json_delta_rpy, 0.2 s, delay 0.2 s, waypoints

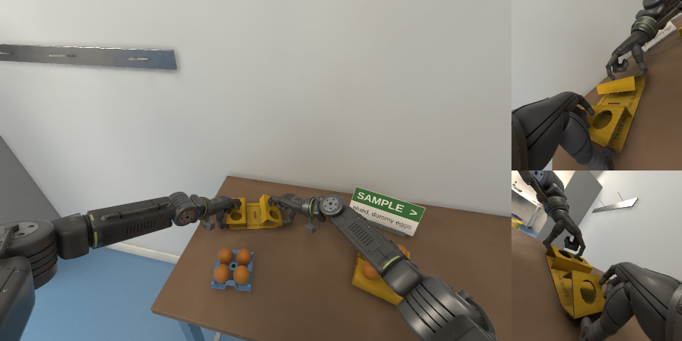R 656 -10 26, 15 47 -87, 55 69 47, 39, tips 13 4 96, 13 75 96, 5 37 63, -8 33 55, -18 33 51. L 626 136 26, 17 -30 -94, -83 47 -30, 39, tips 13 -4 96, 12 -74 97, 5 -37 62, -8 -34 55, -18 -33 50. Base. Camera 136 9 570, 81 8 -58, 10 -100 0

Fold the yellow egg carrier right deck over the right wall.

{"right": {"position": {"x": -2.9, "y": 9.1, "z": 3.9}, "rotation": {"roll": -7.3, "pitch": 5.9, "yaw": -3.8}, "thumb": {"thumb_x": 0.5, "thumb_y": 0.1, "thumb_z": -0.1}, "index": {"index_x": -0.3, "index_y": -1.4, "index_z": 0.5}, "middle": {"middle_x": 0.1, "middle_y": -0.1, "middle_z": 0.1}, "ring": {"ring_x": -0.1, "ring_y": 0.1, "ring_z": -0.3}, "little": {"little_x": 0.0, "little_y": 0.0, "little_z": -0.4}}, "left": {"position": {"x": -2.0, "y": -0.3, "z": -14.6}, "rotation": {"roll": 1.2, "pitch": 2.2, "yaw": 0.1}, "grip": 0.29, "thumb": {"thumb_x": 1.3, "thumb_y": -0.3, "thumb_z": -0.5}, "index": {"index_x": 0.6, "index_y": 7.8, "index_z": 2.6}, "middle": {"middle_x": 0.0, "middle_y": 0.0, "middle_z": 0.1}, "ring": {"ring_x": -0.1, "ring_y": 0.7, "ring_z": 0.1}, "little": {"little_x": 0.7, "little_y": 0.0, "little_z": 0.3}}, "base": {"forward": 0.0, "left": 0.1, "turn_left": 0.0}}
